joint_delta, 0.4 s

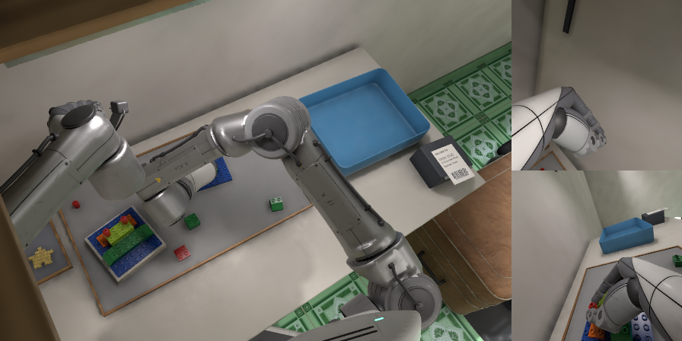R joints 113 19 -122 87 -102 93 30, 664 -115 79, 79 -20 -58, -25 -97 0, 3, tips 16 36 134, 17 62 135, 7 48 68, -11 47 60. L joints 132 58 -107 102 -112 60 -28, 697 84 378, 63 -53 -57, -64 -77 0, 0, tips 17 -43 133, 19 -56 136, 7 -47 74, -11 -45 66. Torso joints 549. Camera 160 162 1065, 33 -35 -88, -56 -82 12

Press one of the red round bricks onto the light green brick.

R496499499495498498499497t499518494i503483493m500500500r500500500 L500500500499500500500500t501497499i500504499m500500500r500501501
